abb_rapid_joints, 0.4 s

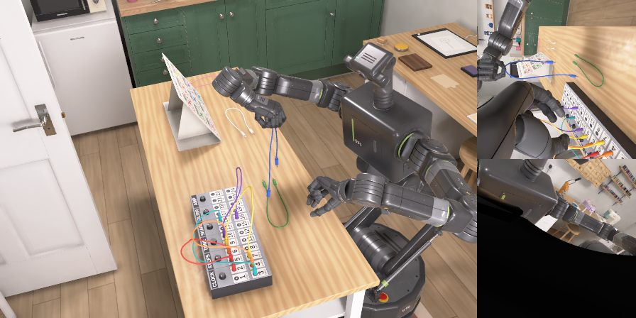R joints 123 18 -78 54 151 -115 -74, 454 -68 348, -13 11 -98, -75 64 17, 0, tips 18 39 107, 19 51 108, 7 45 63, -10 43 56, -22 42 51. L joints 118 62 -82 92 137 -76 -98, 513 225 272, 56 -32 -77, 50 87 0, 24, tips 15 -27 124, 24 -67 125, 6 -67 125, -9 -40 66, -21 -39 60. Torso joints 177. Base. Camera 1099 955 1213, -35 -70 -63, -87 49 -6
T_ROB_R: MoveAbsJ [122.8,18.1,-77.9,54.5,150.5,-114.6,-74.1], vmax, fine, tool0;
T_ROB_R: g_MoveTo 0.0;
T_ROB_R: Set_thumb [17.6,39.4,106.8];
T_ROB_R: Set_index [19.1,51.1,108.1];
T_ROB_R: Set_middle [6.9,44.6,63.3];
T_ROB_R: Set_ring [-10.2,42.6,55.5];
T_ROB_R: Set_little [-21.9,42.1,50.8];
T_ROB_L: MoveAbsJ [118.3,61.9,-82.0,91.7,136.8,-75.7,-98.2], vmax, fine, tool0;
T_ROB_L: g_MoveTo 24.4;
T_ROB_L: Set_thumb [15.1,-27.2,124.1];
T_ROB_L: Set_index [24.0,-66.5,125.3];
T_ROB_L: Set_middle [6.4,-66.5,125.3];
T_ROB_L: Set_ring [-9.5,-40.2,66.5];
T_ROB_L: Set_little [-21.3,-38.8,59.7];
Set_torso [176.8];
Set_base [0.0,0.0,0.0];

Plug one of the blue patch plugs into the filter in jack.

T_ROB_R: Set_thumb [21.1,60.8,91.6];
T_ROB_R: Set_index [24.1,32.1,92.1];
T_ROB_R: Set_middle [6.9,44.6,63.2];
T_ROB_R: Set_ring [-10.7,42.1,56.1];
T_ROB_R: Set_little [-21.5,42.1,50.7];
T_ROB_L: g_MoveTo 24.2;
T_ROB_L: Set_thumb [15.0,-26.5,124.5];
T_ROB_L: Set_index [24.0,-66.3,125.3];
T_ROB_L: Set_middle [6.4,-66.2,125.1];
T_ROB_L: Set_ring [-9.5,-40.2,66.0];
T_ROB_L: Set_little [-21.1,-38.8,59.5];
